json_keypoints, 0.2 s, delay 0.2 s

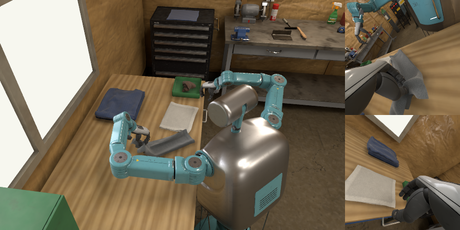R 547 -238 1013, 9 2 -100, 98 15 9, 39, tips 15 20 124, 21 74 125, 4 74 125. L 515 250 919, 1 8 -100, 10 99 8, 2, tips 14 -41 123, 19 -59 125, 5 -58 124. Base. Camera -405 724 1979, 62 -46 -64, -59 -81 1
{"right": {"points": [536.5, -240.2, 1133.0, 518.1, -242.5, 1010.8, 576.4, -233.7, 1016.2], "thumb": [14.8, 19.7, 124.2], "index": [20.9, 73.7, 125.0], "middle": [4.2, 74.1, 125.1]}, "left": {"points": [514.7, 240.5, 1038.7, 516.4, 261.1, 920.0, 514.1, 239.0, 918.2], "thumb": [14.4, -41.4, 122.6], "index": [19.5, -59.0, 124.9], "middle": [4.9, -58.3, 124.5]}, "base": [0.0, 0.0, 0.000]}

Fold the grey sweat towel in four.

{"right": {"points": [536.5, -240.3, 1132.9, 518.2, -242.6, 1010.7, 576.3, -233.7, 1016.2], "thumb": [14.9, 20.1, 124.2], "index": [20.9, 73.3, 124.9], "middle": [4.3, 73.7, 125.0]}, "left": {"points": [507.9, 194.8, 1057.1, 511.7, 225.8, 940.8, 509.5, 206.2, 937.2], "thumb": [20.1, -74.2, 104.4], "index": [20.0, -34.9, 113.6], "middle": [5.0, -46.4, 118.6]}}
